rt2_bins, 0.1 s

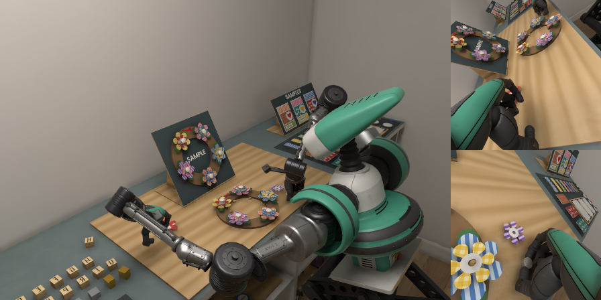R 370 -75 5, 0 0 -100, 50 -87 0, 7, tips 18 30 106, 18 61 107, 7 43 72, -10 40 64, -22 39 58. L 483 476 96, 0 -2 -100, -26 97 -2, 29, tips 16 -17 107, 16 -76 107, 7 -44 74, -9 -40 66, -21 -39 59. Base. Camera -261 983 829, 60 -66 -45, -75 -67 -2

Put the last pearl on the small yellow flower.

0 128 128 130 128 128 128 248 128 128 128 128 128 128 128 128 126 128 128 126 128 128 128 128 128 128 128 128 128 180 128 128 128 128 128 128 128 128 128 128 128 128 128 128 128 128 128 128
